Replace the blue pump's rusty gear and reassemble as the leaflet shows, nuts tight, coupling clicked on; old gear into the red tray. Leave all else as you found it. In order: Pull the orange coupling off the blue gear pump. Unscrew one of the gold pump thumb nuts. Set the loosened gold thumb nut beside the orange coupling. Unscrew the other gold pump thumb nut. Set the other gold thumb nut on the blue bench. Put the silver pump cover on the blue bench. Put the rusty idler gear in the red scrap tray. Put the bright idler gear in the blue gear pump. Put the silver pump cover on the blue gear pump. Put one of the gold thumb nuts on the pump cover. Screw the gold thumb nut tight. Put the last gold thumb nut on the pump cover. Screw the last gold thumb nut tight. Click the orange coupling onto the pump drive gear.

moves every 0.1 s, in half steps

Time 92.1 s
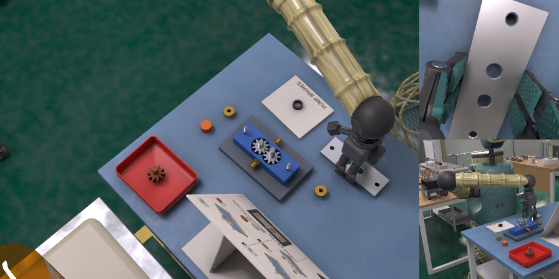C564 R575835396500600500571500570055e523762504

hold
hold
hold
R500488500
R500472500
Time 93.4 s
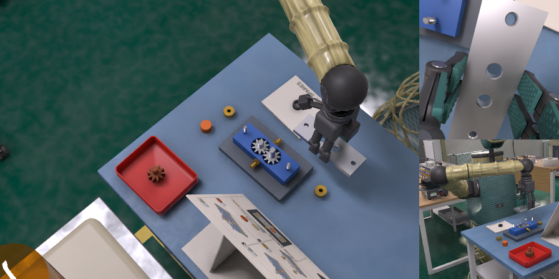C564 R554808399501600500571499570055e525755515

R402496511e493518528
R402500511e493518526
R404506513e491520522
R406510513e491520518
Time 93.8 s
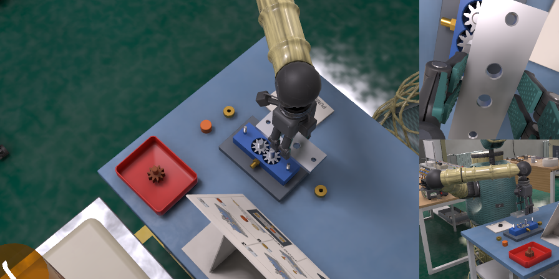C564 R533809402501600500571499571055e524759521

R422518510e494520514
R446524506e494520508
R472516501
hold
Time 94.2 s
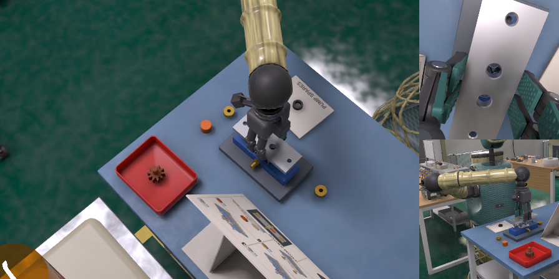C564 R522812403501600500571499570055e522763523

hold
hold
R502500500
R502504500
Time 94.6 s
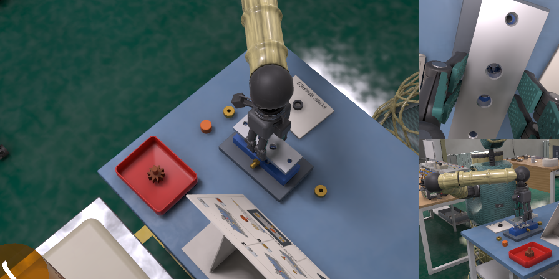C564 R523813403501600500571500570055e522763523

R502506500500500502500
R500508500
R500508500
R502510500
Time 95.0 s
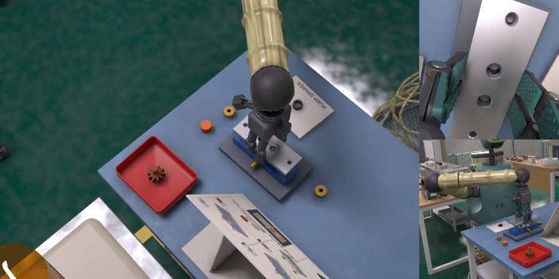C564 R523814403500600500571500570055e522763523

R502510500
R502508500
R500508500
R500508500
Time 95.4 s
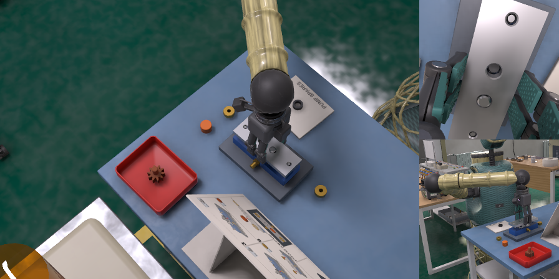C564 R523817403500600500571500570055e522764523

R502508498
R502508498e496510498
R502510500
R502510500
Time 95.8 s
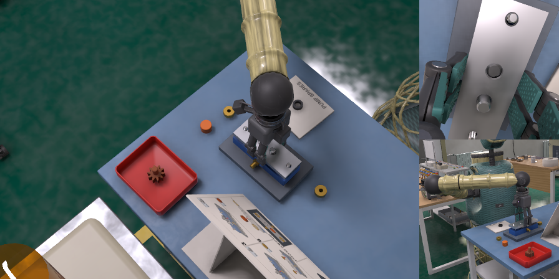C564 R523820403500600500571500570056e521766523

R500508500
R502510498
R502510500
R502508500
